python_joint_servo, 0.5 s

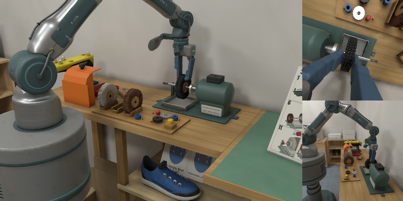R joints 13 41 84 0 55 -19, 644 -138 129, 0 0 -100, -10 99 0, 25. Torso joints 161. Base. Camera -480 -954 569, 70 62 -37, 65 -76 -3
arm.servo_j([0.223, 0.712, 1.467, 0.006, 0.960, -0.332])
arm.gripper.move(0.025)
torso.move(0.161)
base.move(0.000, 0.000, 0.000)

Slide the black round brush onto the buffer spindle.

arm.servo_j([0.264, 0.735, 1.425, 0.005, 0.980, -0.371])
arm.gripper.move(0.040)
